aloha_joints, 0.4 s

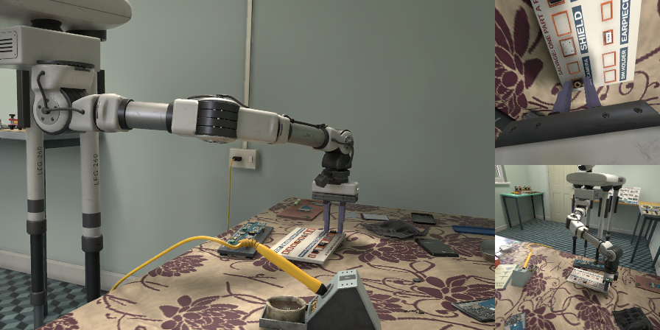R joints -17 90 -99 59 94 -82 -28, 695 479 32, 1 0 -100, -97 -24 -1, 24. Torso joints 432. Base. Camera 1211 -631 332, -58 81 -12, 81 59 4
[-0.304, 1.564, -1.733, 1.031, 1.639, -1.424, -0.482, 0.22, 0.432, 0.000, 0.000, 0.000]

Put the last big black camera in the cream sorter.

[-0.187, 1.612, -1.713, 1.243, 1.650, -1.447, -0.410, 0.19, 0.431, 0.000, 0.000, 0.000]
